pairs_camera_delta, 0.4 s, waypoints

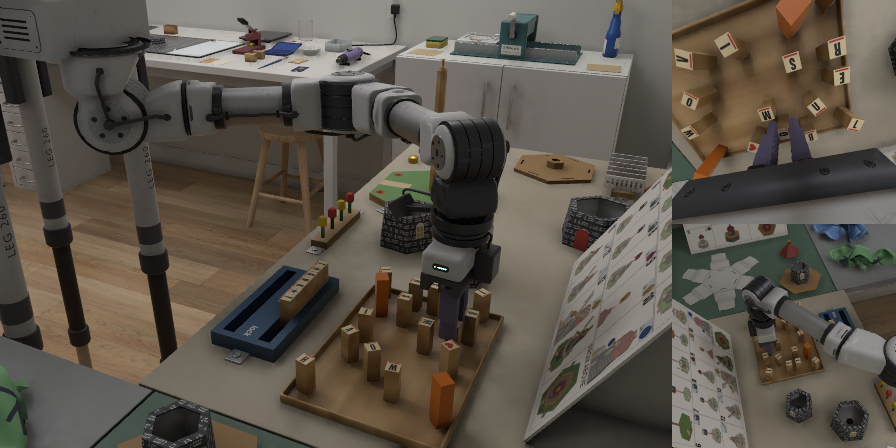R 141 122 783, 0 90 43, 50 -37 78, 15. Camera 495, 0 -90 -43

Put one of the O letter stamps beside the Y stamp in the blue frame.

position x=+0 y=-6 z=-3 grip=-15
